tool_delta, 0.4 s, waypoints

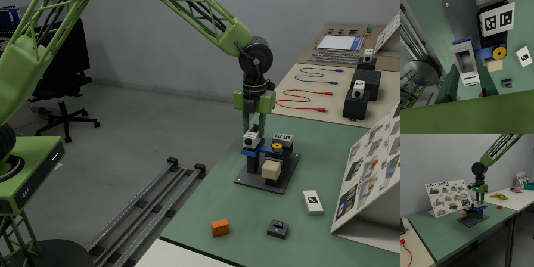R 126 516 893, 0 100 1, 88 0 -47, 35. Base. Camera 648, -3 49 87, 100 6 0

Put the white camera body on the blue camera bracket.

R500500503500500499491 B500500500
